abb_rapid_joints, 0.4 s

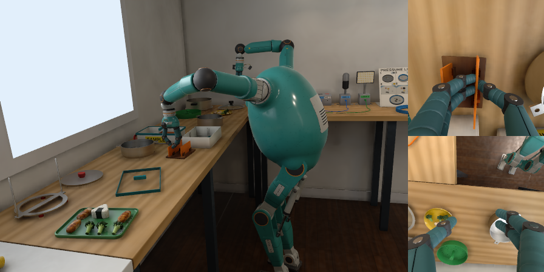R joints 21 127 9 107 -54 83 95, 398 -388 244, 8 3 -100, -34 94 0, 70, tips 0 -44 146, 12 43 147, -12 43 147. L joints 111 105 -104 113 -80 71 34, 402 434 55, -1 0 -100, 99 12 -1, 0, tips 0 9 145, 12 -7 146, -12 -7 146. Torso joints 436. Base. Camera -521 1713 507, 49 -84 -26, -87 -49 -7
T_ROB_R: MoveAbsJ [20.9,126.7,8.5,106.9,-53.7,83.1,94.8], vmax, fine, tool0;
T_ROB_R: g_MoveTo 69.6;
T_ROB_R: Set_thumb [0.0,-43.9,145.8];
T_ROB_R: Set_index [11.5,42.9,146.8];
T_ROB_R: Set_middle [-11.5,42.9,146.8];
T_ROB_L: MoveAbsJ [110.6,104.7,-104.3,112.9,-79.7,71.4,34.2], vmax, fine, tool0;
T_ROB_L: g_MoveTo 0.0;
T_ROB_L: Set_thumb [0.0,9.1,144.6];
T_ROB_L: Set_index [11.5,-6.7,146.2];
T_ROB_L: Set_middle [-11.5,-6.7,146.0];
Set_torso [436.5];
Set_base [0.0,0.0,0.0];

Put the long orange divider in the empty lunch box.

T_ROB_R: g_MoveTo 69.8;
T_ROB_R: Set_thumb [0.0,-43.6,145.8];
T_ROB_R: Set_index [11.5,43.2,146.8];
T_ROB_R: Set_middle [-11.5,43.2,146.8];
T_ROB_L: MoveAbsJ [113.6,106.1,-100.3,112.7,-77.2,78.2,32.5], vmax, fine, tool0;
T_ROB_L: Set_thumb [0.0,-4.5,137.4];
T_ROB_L: Set_index [11.5,4.3,141.3];
T_ROB_L: Set_middle [-11.5,4.7,140.7];
Set_base [-0.1,0.2,0.0];
